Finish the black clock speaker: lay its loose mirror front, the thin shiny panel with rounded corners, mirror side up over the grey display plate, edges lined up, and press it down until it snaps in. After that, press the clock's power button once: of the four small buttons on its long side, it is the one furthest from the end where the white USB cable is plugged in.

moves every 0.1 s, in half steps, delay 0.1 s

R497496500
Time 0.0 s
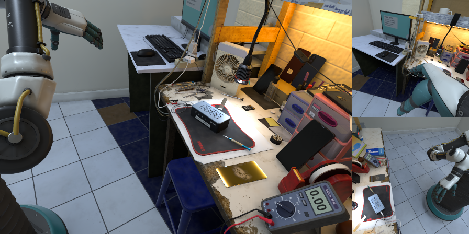C536 R432555407487587548589488545096t515488623i521606624m504606625r487607622l472604602e441562312

Rm500498500
Ri498500500m500481499r500489501l500498501
Ri496500500m500456485r500458494l502476507
Ri495500500m502444462r502436467l506446496
Ri496500500m502457456r503447447l507438468
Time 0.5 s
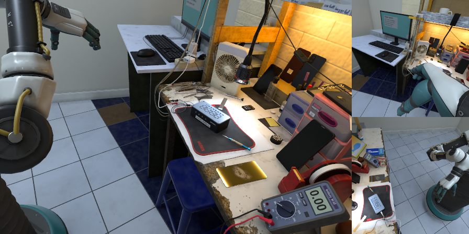C536 R432554407487587548589488545087t515488623i518605624m504574619r487580621l473591608e441562312

Rm502480467r502475452l504460454
Rl502486464
Rm500498493
Rm500500495r500500498l501500497
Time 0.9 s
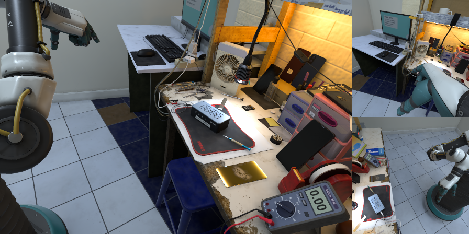C536 R432554407487587548589488545071t515488623i515605624m506543578r490540568l478538565e441562312

R496498502r500500499l501500498
R496500502502500501500l501500498
R496502505505502507500
R496506505506504512500l500500498
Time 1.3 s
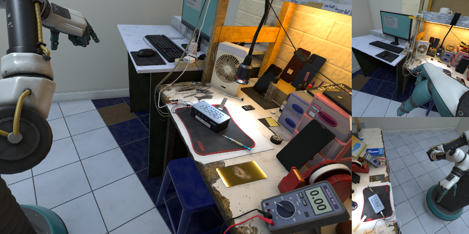C536 R432555407486586549589489545072t515488623i515605624m506543574r490540567l479538562e441563312

R495508506509504518500
R494510508511504522500
R494512511514508527500l500501499
R493514512516510534500
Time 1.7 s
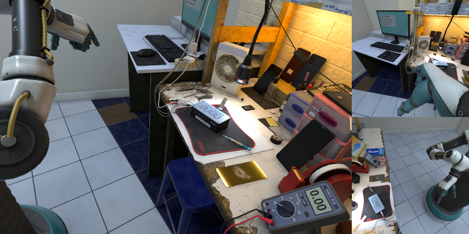C536 R431557409477580555591498542072t515488623i515605624m506543574r490540566l479538561e442561309

R492516509518512541500
R494516508519514546500
R498514506520518552500
R501514506520520558500
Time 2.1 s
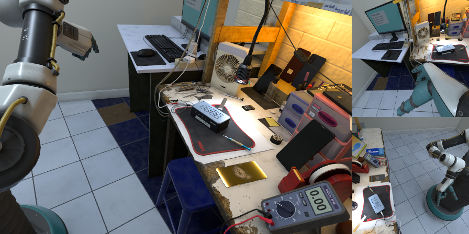C536 R430560411461564567592520534072t515488623i515605624m506543574r490540566l478539560e443559302

R505512504521524563500
R512510502520528568500
R518508500519532572500
R528506497519536575500
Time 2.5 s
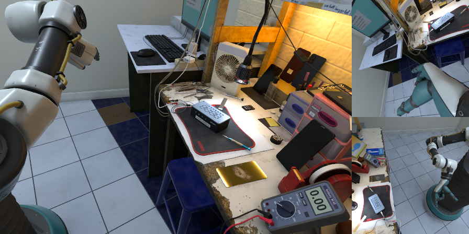C536 R431562412452533581579556524072t515488623i515605624m506543574r490540566l478539560e445553293

R535504495519538575500
R545502493521540576500
R553502489521542576500
R560500487519542575500
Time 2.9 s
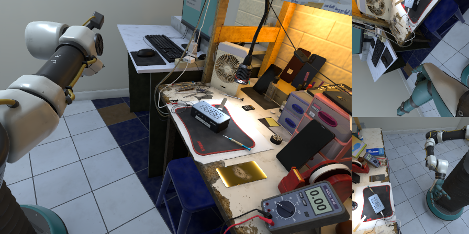C536 R440561411468499595545588516072t515488623i515605624m506543574r490540566l478539560e448545285

R564500485520542573500
R569500482522544572500
R572500478523544567500
R573500477521542563500
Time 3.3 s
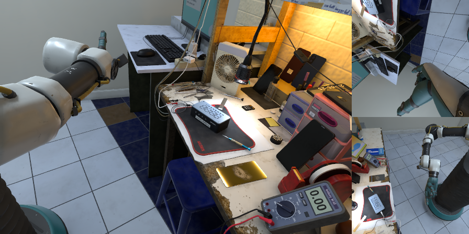C536 R456561408504478598502598522072t515488623i515605624m506543574r490540566l478539560e450536281

R571500476522540559500
R569498476522538552500e511464496
R563496477522534546500e513464497
R555496477521530540500e512466502
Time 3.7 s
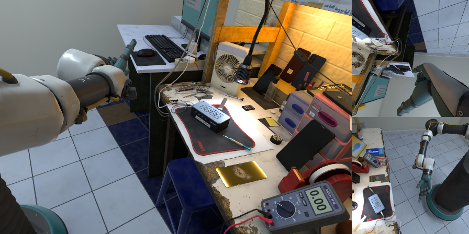C536 R472562403540473588472588540072t515488623i515605624m506543574r490540566l478539560e453528279

R548496479521526535500e507472501
R541496482517524530500e507476501
R535494485515520523500e506478502
R529496487512516517500e506482502
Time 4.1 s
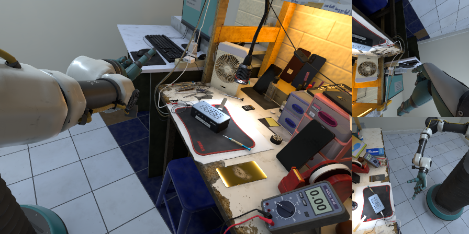C536 R484561398561475575461573556072t515488623i515605624m506543574r490540566l478539560e454522279

R518494491508510512500e503488503
R509496495505506507500e502492501
R501496498503502503500e502496501
hold
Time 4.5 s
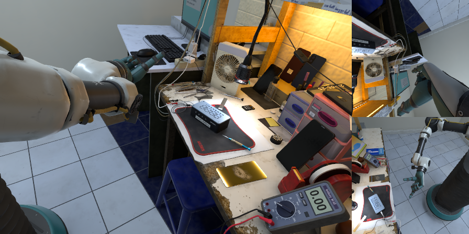C536 R488561396567476570460567562072t515488623i515605624m506543574r490540566l478539560e455519279

hold
hold
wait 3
R493494502
R493492502
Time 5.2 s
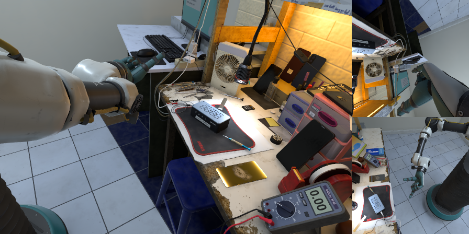C536 R488561396567476570459566563072t515488623i515605624m506543574r490540566l478539560e455520279

R493494502
hold
hold
hold
